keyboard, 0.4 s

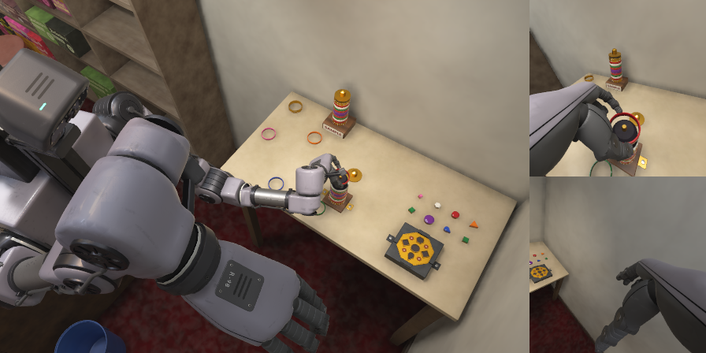R -37 458 107, 0 100 0, 94 0 -34, 96, tips 15 -12 123, 26 105 124, 5 106 125, -16 106 122, -40 102 103. L 137 1057 634, 50 87 2, 11 -4 -99, 37, tips 15 -10 124, 23 -78 125, 5 -45 62, -12 -43 56, -28 -40 51. Base. Camera 1222, -8 85 52, 100 9 0

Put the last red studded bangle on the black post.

L> f29 x15
